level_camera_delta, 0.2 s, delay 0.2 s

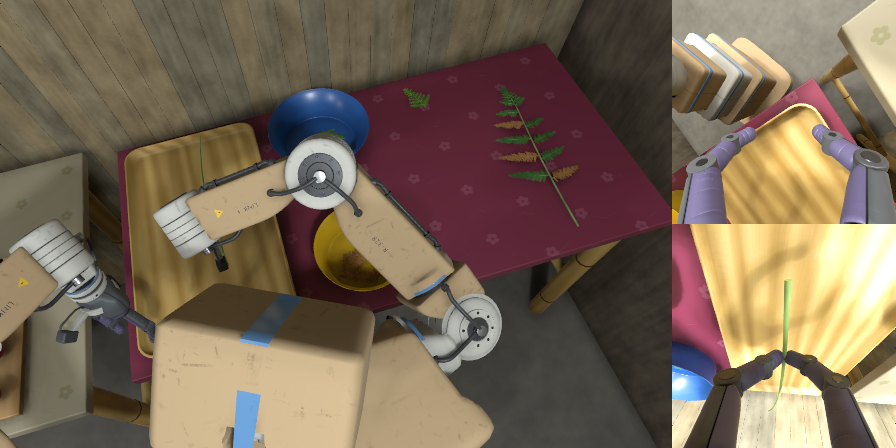R -293 814 436, -16 91 39, -92 0 -39, 0, tips 0 -8 145, 0 7 146. L -414 809 229, 11 97 -22, -95 17 27, 62, tips 0 39 146, 0 -39 147. Base. Camera 949, -5 88 48, 100 6 0

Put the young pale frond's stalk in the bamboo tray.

R502541503500500500500t500511495i500481490 L499500499500500500501i500500500 B500500501
